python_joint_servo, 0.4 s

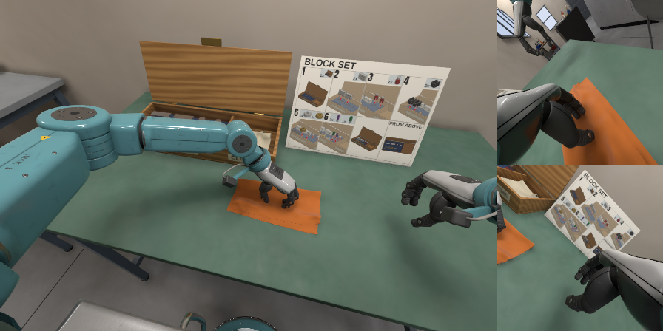R joints 98 77 -93 141 -127 73 -110, 418 -275 129, 0 0 -100, 100 0 0, 34, tips 15 22 124, 21 71 125, 4 72 125. L joints 86 26 -97 93 97 -46 -32, 450 3 18, 0 1 -100, 3 100 1, 34, tips 15 -22 124, 21 -72 125, 5 -72 126. Torso joints 297. Base. Head 12 48. Camera 149 17 491, 66 14 -74, 21 -98 0
right.servo_j([1.712, 1.341, -1.631, 2.455, -2.213, 1.274, -1.920])
right.gripper.move(0.034)
right.move_thumb(0.015, 0.022, 0.124)
right.move_index(0.021, 0.071, 0.125)
right.move_middle(0.004, 0.072, 0.125)
left.servo_j([1.499, 0.460, -1.693, 1.630, 1.701, -0.799, -0.563])
left.gripper.move(0.034)
left.move_thumb(0.015, -0.022, 0.124)
left.move_index(0.021, -0.072, 0.125)
left.move_middle(0.005, -0.072, 0.126)
torso.move(0.297)
base.move(0.000, 0.000, 0.000)
head.move(0.211, 0.836)

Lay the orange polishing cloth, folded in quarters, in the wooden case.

right.servo_j([1.712, 1.339, -1.632, 2.453, -2.213, 1.274, -1.920])
right.gripper.move(0.035)
right.move_thumb(0.015, 0.022, 0.125)
left.servo_j([1.489, 0.457, -1.694, 1.621, 1.697, -0.794, -0.569])
left.move_thumb(0.015, -0.022, 0.125)
left.move_middle(0.004, -0.072, 0.125)
